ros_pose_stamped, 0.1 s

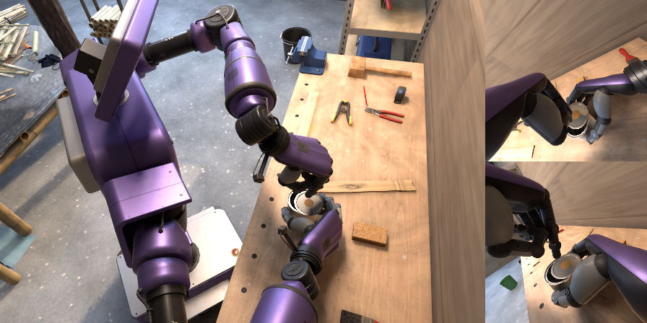R 492 -373 79, 12 86 -50, 99 -14 0, 97, tips 26 19 218, 37 142 220, 7 143 219, -22 140 212, -48 141 191. L 493 -379 175, 0 0 -100, -90 44 0, 0, tips 40 -80 143, 29 -90 220, 11 -76 130, -18 -71 116, -39 -67 110. Camera 98 -839 1086, 23 58 -78, 89 -46 -8
right_pose: {position: {x: 0.4923, y: -0.3734, z: 0.0786}, orientation: {x: -0.654, y: -0.569, z: -0.376, w: 0.327}}
right_gripper: {position: 0.0972}
right_thumb: {thumb_x: 0.0262, thumb_y: 0.0193, thumb_z: 0.2178}
right_index: {index_x: 0.0371, index_y: 0.1418, index_z: 0.2197}
right_middle: {middle_x: 0.0065, middle_y: 0.1435, middle_z: 0.2193}
right_ring: {ring_x: -0.0223, ring_y: 0.1396, ring_z: 0.2125}
right_little: {little_x: -0.0483, little_y: 0.1406, little_z: 0.1912}
left_pose: {position: {x: 0.4933, y: -0.3791, z: 0.1745}, orientation: {x: -0.528, y: 0.849, z: -0.001, w: 0.002}}
left_gripper: {position: 0.0000}
left_thumb: {thumb_x: 0.0400, thumb_y: -0.0797, thumb_z: 0.1426}
left_index: {index_x: 0.0291, index_y: -0.0898, index_z: 0.2197}
left_middle: {middle_x: 0.0105, middle_y: -0.0762, middle_z: 0.1303}
left_ring: {ring_x: -0.0176, ring_y: -0.0707, ring_z: 0.1160}
left_little: {little_x: -0.0392, little_y: -0.0666, little_z: 0.1098}

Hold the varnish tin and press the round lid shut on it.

right_pose: {position: {x: 0.4922, y: -0.3734, z: 0.0793}, orientation: {x: -0.654, y: -0.569, z: -0.376, w: 0.328}}
right_gripper: {position: 0.0822}
right_thumb: {thumb_x: 0.0275, thumb_y: 0.0495, thumb_z: 0.2146}
right_index: {index_x: 0.0368, index_y: 0.1259, index_z: 0.2185}
right_middle: {middle_x: 0.0068, middle_y: 0.1344, middle_z: 0.2182}
right_ring: {ring_x: -0.0220, ring_y: 0.1356, ring_z: 0.2120}
right_little: {little_x: -0.0483, little_y: 0.1404, little_z: 0.1912}
left_pose: {position: {x: 0.4928, y: -0.3799, z: 0.1716}, orientation: {x: -0.524, y: 0.851, z: -0.021, w: 0.015}}
left_thumb: {thumb_x: 0.0363, thumb_y: -0.0777, thumb_z: 0.1405}
left_index: {index_x: 0.0291, index_y: -0.0898, index_z: 0.2207}
left_middle: {middle_x: 0.0105, middle_y: -0.0761, middle_z: 0.1298}
left_ring: {ring_x: -0.0176, ring_y: -0.0707, ring_z: 0.1158}
left_little: {little_x: -0.0388, little_y: -0.0677, little_z: 0.1044}
